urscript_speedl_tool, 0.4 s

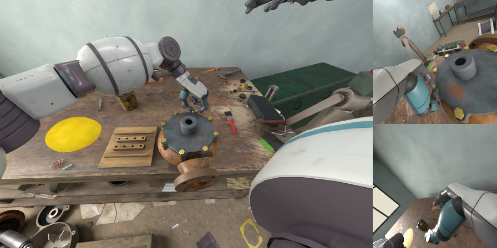R 280 50 662, -88 38 -30, -31 2 95, 84, tips 21 6 153, 30 110 155, 6 110 155. L 37 378 420, 3 100 -2, -95 3 31, 2, tips 25 -40 133, 27 -72 136, 9 -54 86. Base. Head -38 48. Camera 558, 0 74 67, 100 0 0

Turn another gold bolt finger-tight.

speedl(in_tool([0.000, 0.000, 0.000, 0.00, 0.00, 0.00]), a=5) # right
rq_move(76) # right
set_thumb([0.000, 0.000, 0.000]) # right
set_index([0.000, 0.000, 0.000]) # right
set_middle([0.000, 0.000, 0.000]) # right
speedl(in_tool([0.002, -0.003, -0.001, -0.01, 0.03, 0.77]), a=5) # left
rq_move(254) # left
set_thumb([0.001, -0.003, -0.001]) # left
set_index([0.003, 0.006, -0.002]) # left
set_middle([0.000, 0.000, -0.002]) # left
set_base([0.000, 0.000, 0.000])
set_head([0.00, 0.00])
